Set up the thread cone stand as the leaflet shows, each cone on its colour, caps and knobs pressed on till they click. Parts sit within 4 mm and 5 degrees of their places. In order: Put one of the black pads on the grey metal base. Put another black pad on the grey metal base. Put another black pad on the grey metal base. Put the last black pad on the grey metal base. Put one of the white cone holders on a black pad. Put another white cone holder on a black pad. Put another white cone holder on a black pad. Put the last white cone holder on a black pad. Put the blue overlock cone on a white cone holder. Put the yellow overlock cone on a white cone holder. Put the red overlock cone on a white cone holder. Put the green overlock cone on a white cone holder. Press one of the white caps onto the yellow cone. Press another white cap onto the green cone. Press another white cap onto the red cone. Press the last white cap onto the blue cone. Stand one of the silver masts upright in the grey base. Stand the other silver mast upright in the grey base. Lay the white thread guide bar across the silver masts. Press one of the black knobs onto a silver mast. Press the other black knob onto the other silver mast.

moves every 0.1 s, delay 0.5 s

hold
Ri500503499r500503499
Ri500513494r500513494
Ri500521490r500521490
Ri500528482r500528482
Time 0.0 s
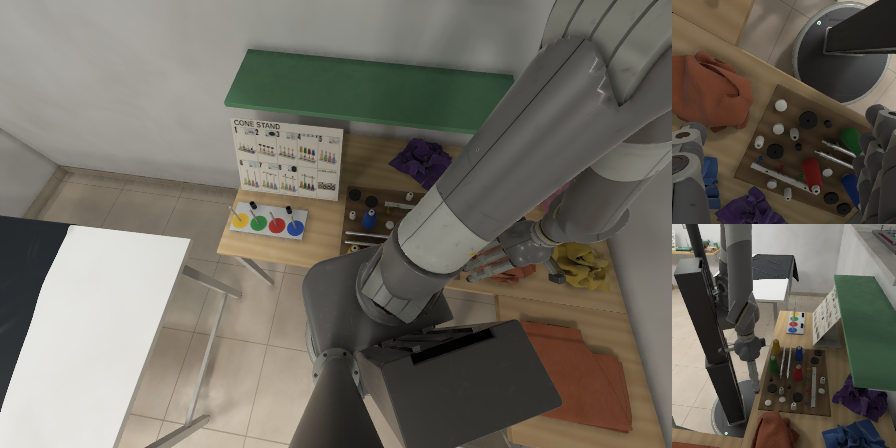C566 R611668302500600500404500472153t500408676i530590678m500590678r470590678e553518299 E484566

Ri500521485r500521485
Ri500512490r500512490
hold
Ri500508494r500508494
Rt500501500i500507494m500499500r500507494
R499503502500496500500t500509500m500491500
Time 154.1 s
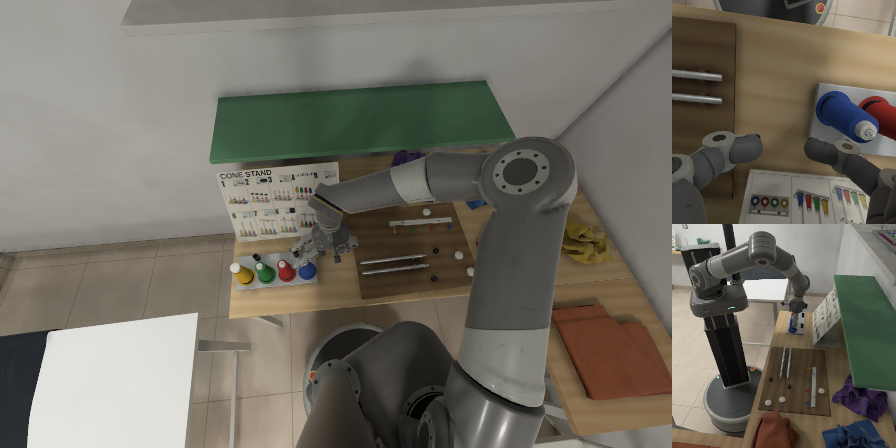C564 R499701323502599488402499480038t500468658i530625657m500529660r470625657e566570303 E559564

R566511498500488501500e536501477
R566511498501488501500e536503475
R566511498502487501500e532502475
R566511496502487501500e530502474
R566511495502487501500e530504472
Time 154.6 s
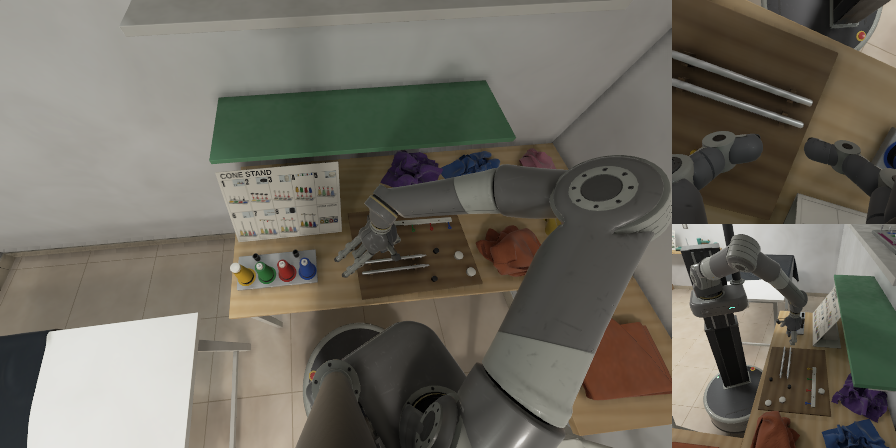C564 R536707324503599487410497457038t500468658i530625657m500529660r470625657e588568293 E559564

R567512494502488502500
R566511494502488502500
R566511493503487501500
R565511493504487501500
R563511491504488501500e525513467
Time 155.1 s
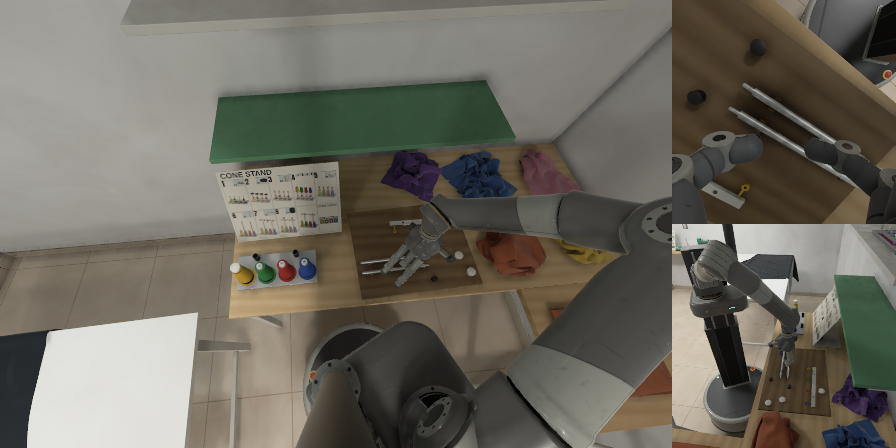C564 R573713323503600490424496436038t500468658i530625657m500529660r470625657e608569279 E559564

R558510491504489501500
R544507493503492501500
R528504496502495500500
R513502499501497499500
hold
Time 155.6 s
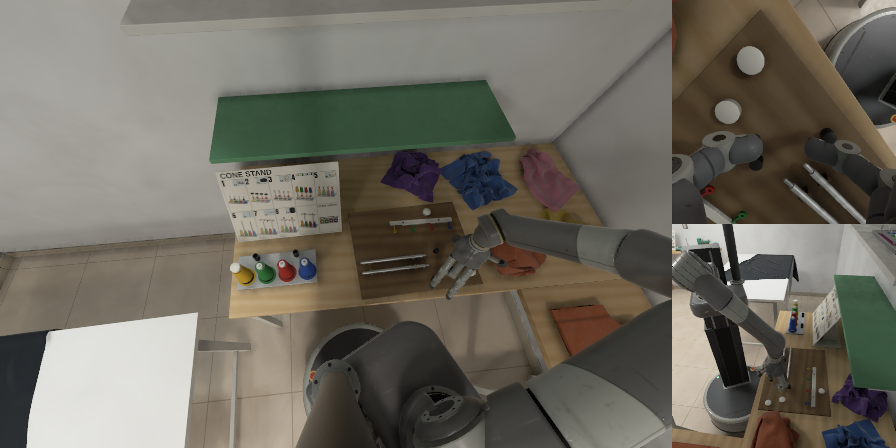C564 R610719320501600496442497419038t500468658i530625657m500529660r470625657e623573262 E559564

R500500500
hold
hold
hold
R499513500
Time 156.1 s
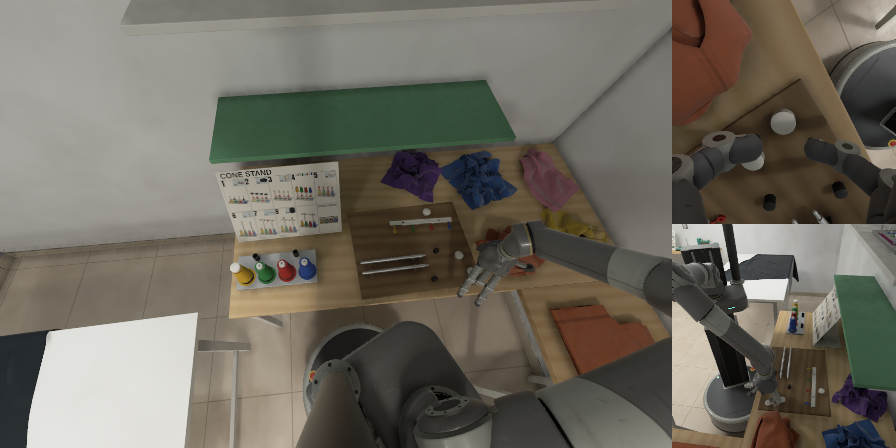C564 R627722317500600500452500412038t500468658i530625657m500529660r470625657e631579252 E559564

R498527500
R498528500
R500520500
R500510499
hold
hold
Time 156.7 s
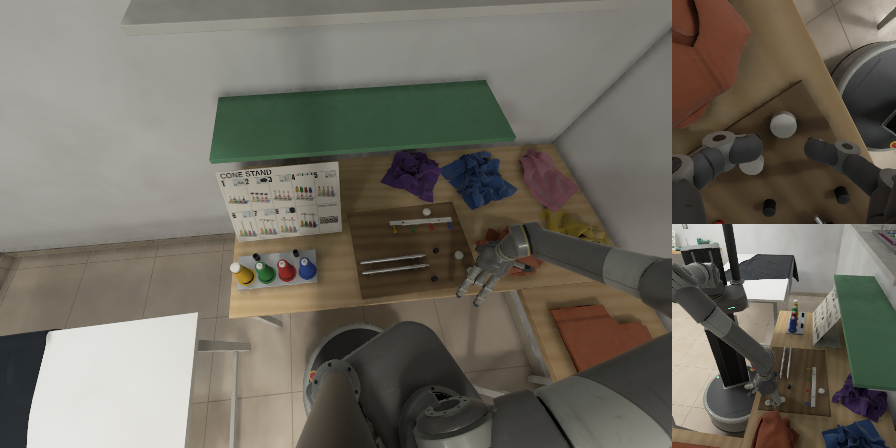C564 R627726317500600500452500413038t500468658i530625657m500529660r470625657e631580253 E559564

Rt500505500m500496500
Rt500513500m500488500
Rm500488500
Rt500510500m500493500
Rt500497499m500497499
Rt500499497i500498502m500493496r500496503
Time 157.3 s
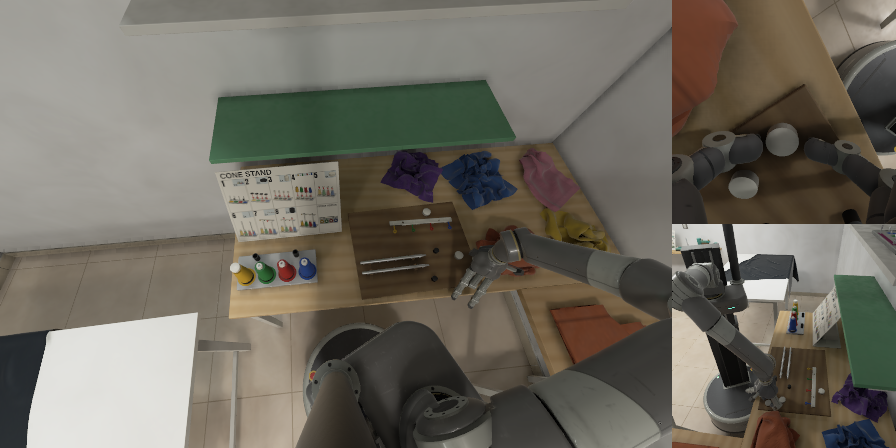C564 R627734317500600500452500413038t500468658i530625657m500529660r470625657e631587256 E559564

Rt500501496i500494505m500489494r500493506
Rt500504496i500491508r500493506
Rt500507497i500491507m500490496r500492506
Ri500492506r500492506
Ri500492506r500492506
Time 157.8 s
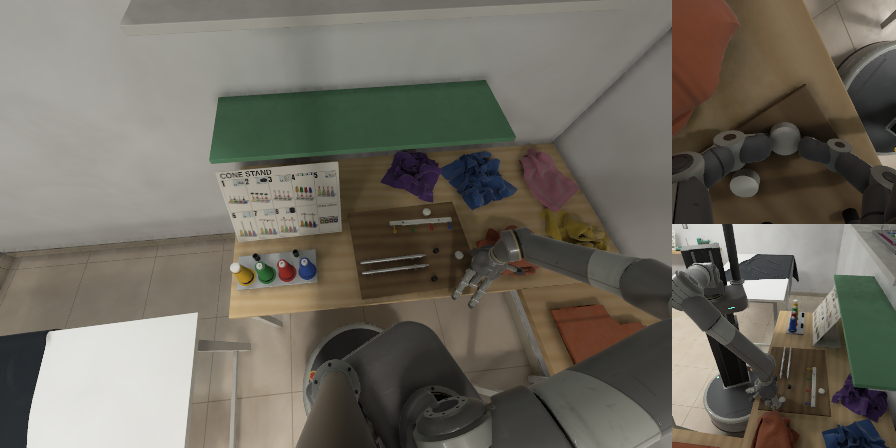C564 R627733317500600500452500413024t500476660i530625657m500523662r470625657e631587256 E559564

Ri500492505r500492505
Ri500492505r500492505
R500499500r500492505
R500495500i500494503r500492505
R498490500i500494503r500492505
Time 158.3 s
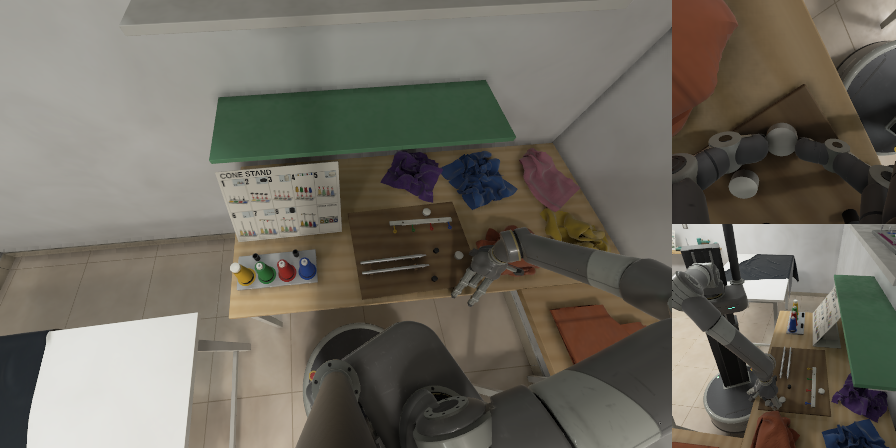C564 R627734317500600500452500413024t500473658i530615665m500520660r470615665e631587256 E559564

R489481501e497486497
R477474503499500499500i500494503e492478502
R460474505498500499500e485475513
R445478507498499499500e480477522
R439483507498499499500i500497501r500500499e478482526
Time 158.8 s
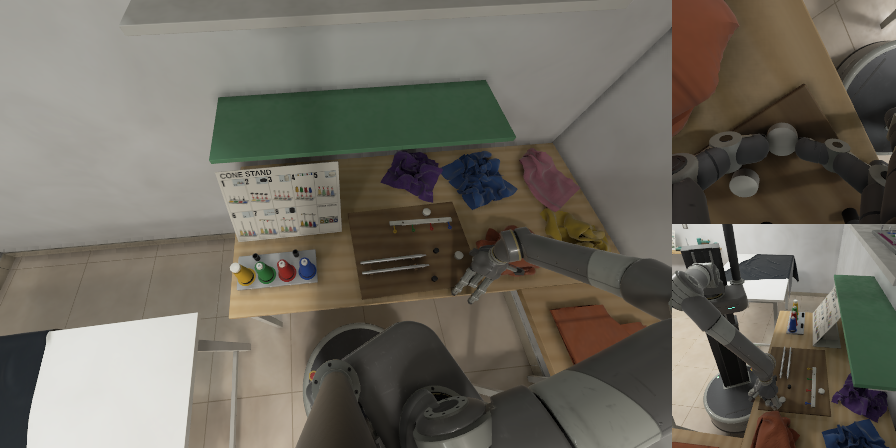C564 R627733317500600500451500413024t500474658i530605672m500521660r470604672e631586256 E559564

R437486506498500499500e477486527
R437488505498500499500
R437488504498499500500r500497501
R436488504498499500500
R437488503e473495526
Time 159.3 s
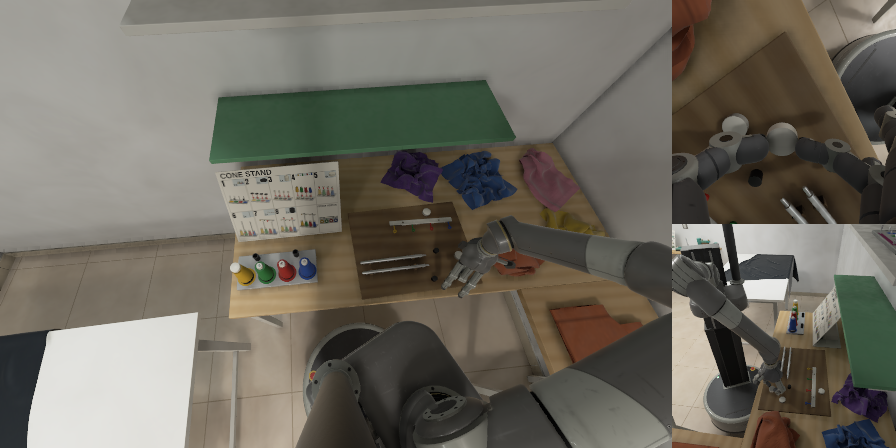C564 R610721319502600498452499412024t500474658i530597676m500521660r470598676e625575260 E559564

R437488502499499499500e473497525
R437488501
R436488501
R437488500
R437488499500499500500e467500522
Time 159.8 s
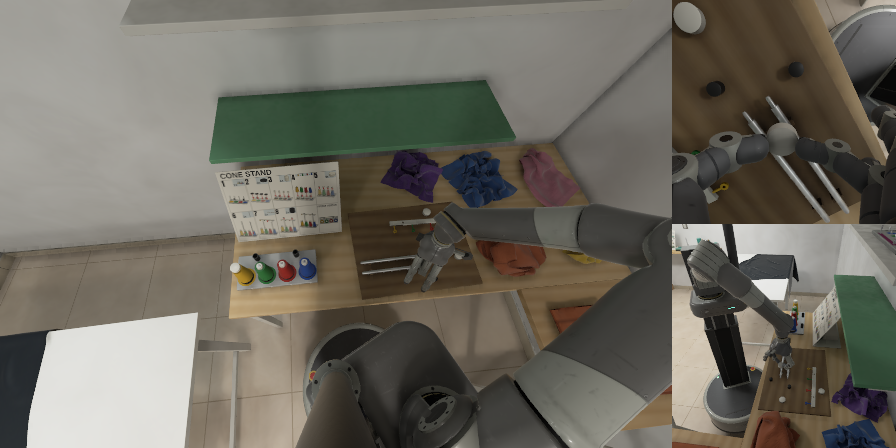C564 R575713322504600495453498412024t500474658i530595676m500521660r470596676e611568275 E559564

R437488498e466502521
R437488498500500500500e464502520
R437487498e462502518
R437488497501500501500e461503516
R438488495e460505515
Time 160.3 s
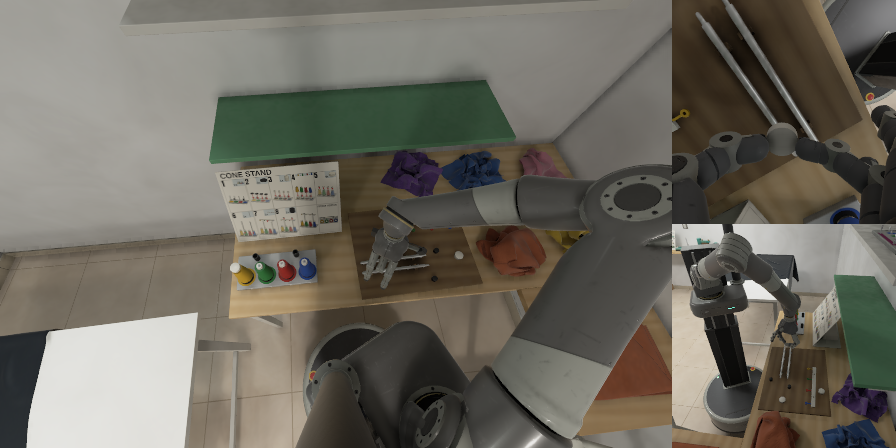C564 R539707322505600494453498412024t500474658i530595676m500521660r470595676e593566289 E559564

R437488495501500501500e459505513
R437490495501501501500e457506511
R437492494501501501500e456509510
R437494493501500502500
R437498493502500502500
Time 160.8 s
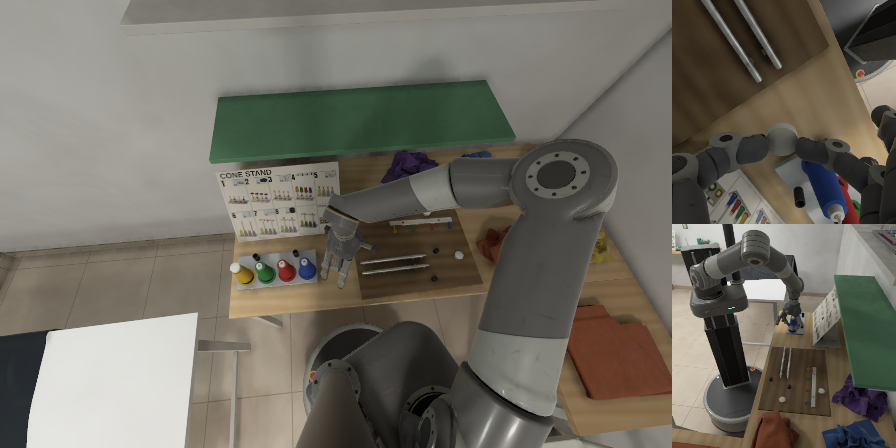C564 R504700321506600495453498412024t500474658i530595676m500521660r470595676e572567300 E559564

R437500492502500502500
R439503491502501503500e456517502
R444505492502501503500e459518500
R458505494e468515499
R473504496501500502500
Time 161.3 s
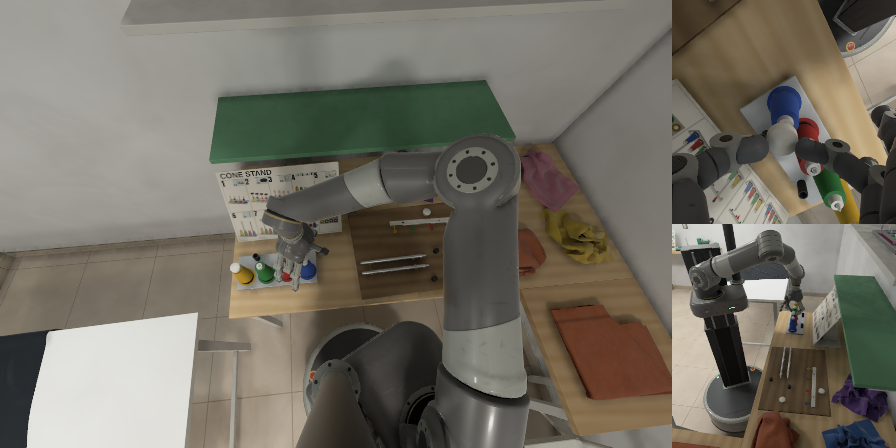C564 R469695317504600497453499412024t500474658i530595676m500521660r470595676e547571306 E559564

R488502499
R497500500
hold
hold
R501505500
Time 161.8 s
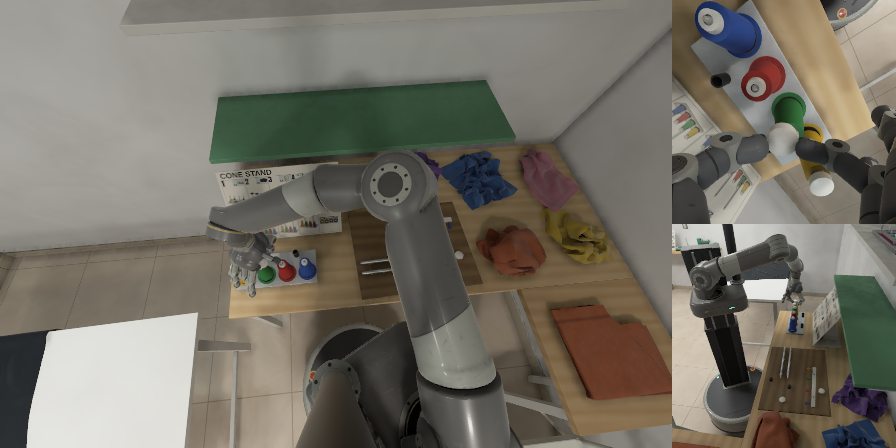C564 R438697313502600499452500412024t500474658i530595676m500521660r470595676e523580306 E559564

R501509499501500501500
R500509499
R500507500
R500506500
R500504500
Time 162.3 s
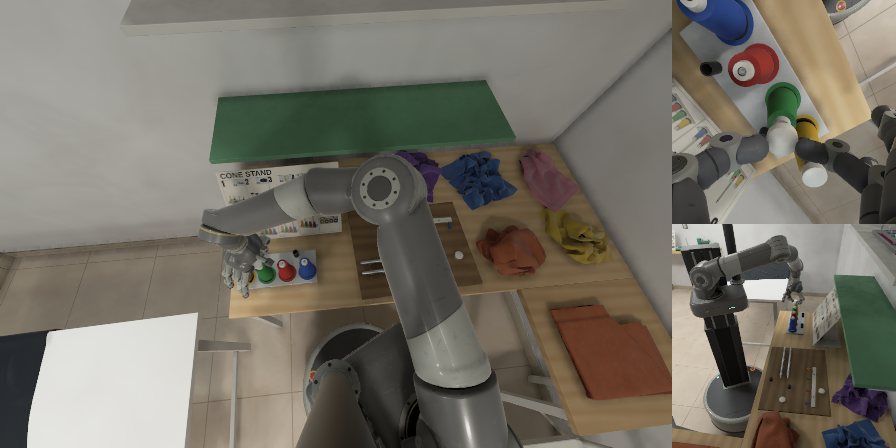C564 R434697313500600500451500413024t500474658i530595676m500521660r470595676e520581306 E559564

R500502500
hold
hold
R501506499t500508496i500501499m500487494r500501499
R501513499t500513493i500503499m500480489r500503499
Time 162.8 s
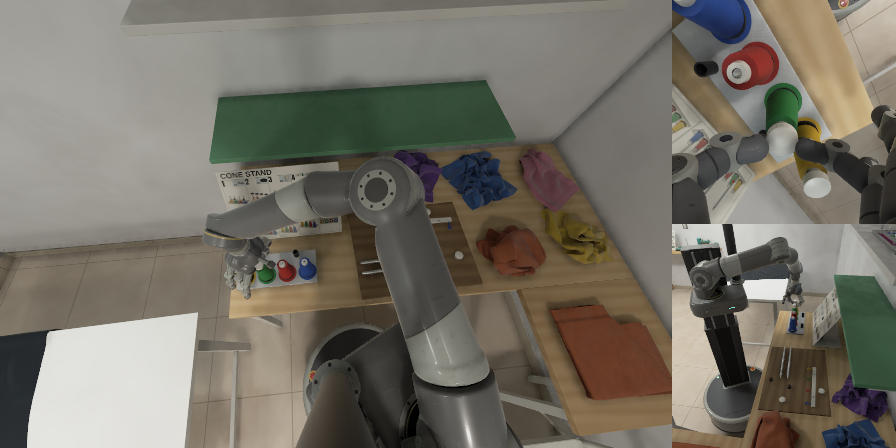C564 R434702313499600501451500413024t500474658i530595676m500521660r470595676e520583306 E559564

R501518499t500516492i500502499m500476487r500502499
R501521500m500475487r500501500
R501520500i500498501r500498501
R501519499m500475489
hold
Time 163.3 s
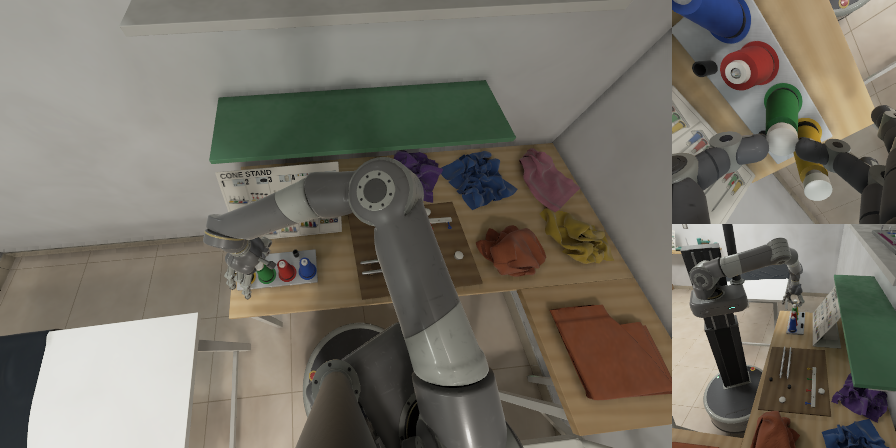C564 R434703313499600501451500413024t500474658i530595676m500521660r470595676e519584307 E559564

hold
R501511500
R501504500
R501499500
R501494499
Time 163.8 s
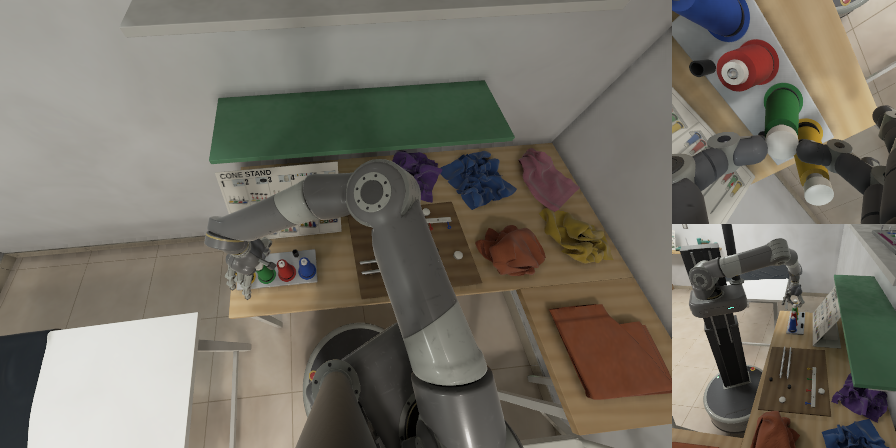C564 R433704314499600502451501413026t500473656i530595676m500521657r470595676e518585307 E559564

R501495499
R501496499t500516491i500499500m500475485
hold
R502497500
Rt500512493m500480489
Rt500504498m500493497
